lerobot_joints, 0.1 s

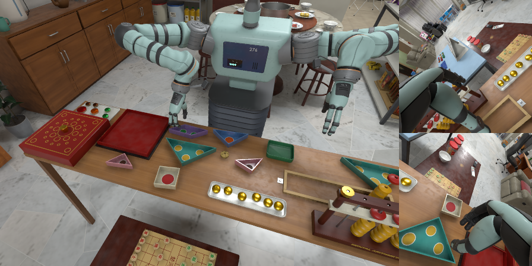R joints 98 67 -78 122 -138 103 -117, 474 -158 198, -20 6 -98, 94 -28 -21, 29, tips 13 18 105, 18 60 106, 3 60 105. L joints 102 104 -73 131 107 -81 78, 451 302 302, 0 0 -100, -100 0 0, 81, tips 13 10 103, 18 -89 104, 3 -90 105. Torso joints 197. Base. Camera 1030 103 727, -68 -23 -70, -31 95 -1
{"right_j1.pos": 98.0, "right_j2.pos": 66.6, "right_j3.pos": -77.8, "right_j4.pos": 122.2, "right_j5.pos": -138.4, "right_j6.pos": 102.6, "right_j7.pos": -116.7, "right_grip.pos": 37, "right_thumb_x.pos": 12.7, "right_thumb_y.pos": 18.3, "right_thumb_z.pos": 104.6, "right_index_x.pos": 17.7, "right_index_y.pos": 60.5, "right_index_z.pos": 105.6, "right_middle_x.pos": 3.5, "right_middle_y.pos": 60.3, "right_middle_z.pos": 105.5, "left_j1.pos": 101.6, "left_j2.pos": 104.4, "left_j3.pos": -72.7, "left_j4.pos": 130.7, "left_j5.pos": 107.2, "left_j6.pos": -80.7, "left_j7.pos": 78.3, "left_grip.pos": 100, "left_thumb_x.pos": 12.7, "left_thumb_y.pos": 10.3, "left_thumb_z.pos": 103.3, "left_index_x.pos": 17.8, "left_index_y.pos": -89.0, "left_index_z.pos": 104.3, "left_middle_x.pos": 3.4, "left_middle_y.pos": -89.5, "left_middle_z.pos": 105.2, "t1.pos": 197.0, "forward.pos": 0.0, "left.pos": 0.0, "turn_left.pos": 0.0}

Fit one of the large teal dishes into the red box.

{"right_j1.pos": 95.3, "right_j2.pos": 65.5, "right_j3.pos": -78.0, "right_j4.pos": 118.3, "right_j5.pos": -136.7, "right_j6.pos": 102.3, "right_j7.pos": -114.6, "right_grip.pos": 27, "right_thumb_x.pos": 12.7, "right_thumb_y.pos": 21.3, "right_thumb_z.pos": 104.6, "right_index_x.pos": 17.7, "right_index_y.pos": 54.5, "right_index_z.pos": 105.6, "right_middle_x.pos": 3.5, "right_middle_y.pos": 55.3, "right_middle_z.pos": 105.5, "left_j1.pos": 101.6, "left_j2.pos": 104.4, "left_j3.pos": -72.7, "left_j4.pos": 130.7, "left_j5.pos": 107.2, "left_j6.pos": -80.7, "left_j7.pos": 78.2, "left_grip.pos": 100, "left_thumb_x.pos": 12.7, "left_thumb_y.pos": 10.3, "left_thumb_z.pos": 103.3, "left_index_x.pos": 17.8, "left_index_y.pos": -89.0, "left_index_z.pos": 104.3, "left_middle_x.pos": 3.4, "left_middle_y.pos": -89.5, "left_middle_z.pos": 105.2, "t1.pos": 197.0, "forward.pos": 0.1, "left.pos": 0.1, "turn_left.pos": 0.0}
